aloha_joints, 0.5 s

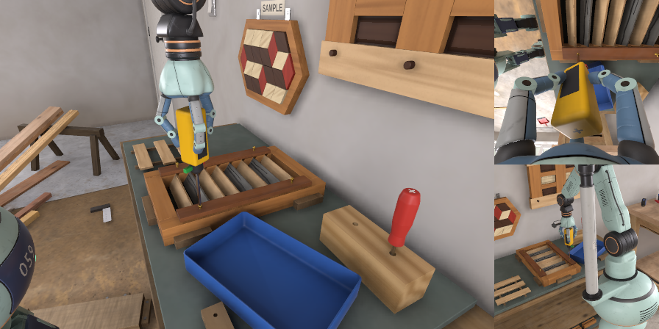R joints -5 15 120 -5 40 40, 393 27 992, -2 -4 -100, 86 -51 1, 41, tips 0 -26 146, 22 15 144, -27 17 146. Torso joints 303. Base. Camera 268 -468 1207, 39 79 -47, 90 -44 0
[-0.094, 0.263, 2.098, -0.081, 0.702, 0.694, 0.29, 0.000, -0.026, 0.146, 0.022, 0.015, 0.144, -0.027, 0.017, 0.146, 0.303, 0.000, 0.000, 0.000]

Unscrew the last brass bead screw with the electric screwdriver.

[-0.093, 0.274, 2.100, -0.082, 0.690, 0.691, 0.18, 0.000, 0.001, 0.133, -0.007, -0.003, 0.127, 0.008, -0.005, 0.125, 0.303, 0.000, 0.000, 0.000]
